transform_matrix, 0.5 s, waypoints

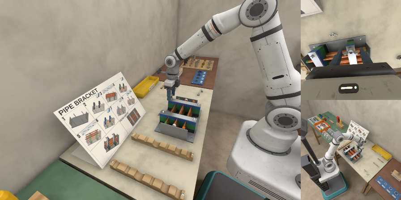R 562 30 112, 0 -1 -100, 17 -99 0, 56. Base. Camera 185 661 558, 55 -63 -54, -77 -64 -4
matrix: 0.986 0.167 -0.003 0.562 0.167 -0.986 -0.005 0.030 -0.004 0.005 -1.000 0.112; gripper: 0.056
base: 0.000 0.000 0.000

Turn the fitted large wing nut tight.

matrix: 0.983 0.184 0.011 0.559 0.184 -0.983 -0.002 0.013 0.011 0.004 -1.000 0.119
